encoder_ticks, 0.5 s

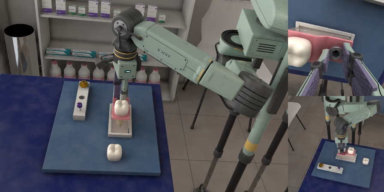R joints -89 108 70 109 66 102 -45, 594 218 99, 0 0 -100, 34 -94 0, 24. Torso joints 576. Camera 524 1002 725, 0 -79 -62, -99 -9 11
1033,3275,2846,3286,2800,3207,1533,24,576

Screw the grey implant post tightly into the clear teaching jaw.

1038,3259,2837,3286,2811,3223,2264,0,575
